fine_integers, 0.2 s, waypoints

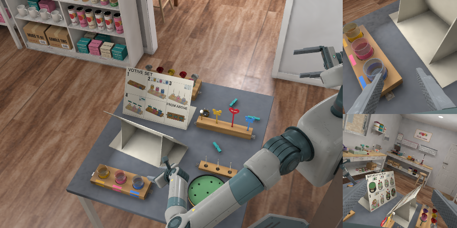R 440 -243 513, 53 84 -8, 84 -51 18, 128. L 530 528 131, 70 13 -70, 17 -99 0, 65. Base. Camera -363 887 1634, 59 -31 -75, -53 -84 -6
43969,-24329,51342,-16419,-11125,-16720,12800,53011,52825,13052,-28257,-2422,-11776,6506,0,0,0

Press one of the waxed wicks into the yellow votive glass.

43969,-24393,51307,-16417,-11124,-16727,12800,49010,42369,13863,-29543,2609,-12318,5507,-1,62,-13
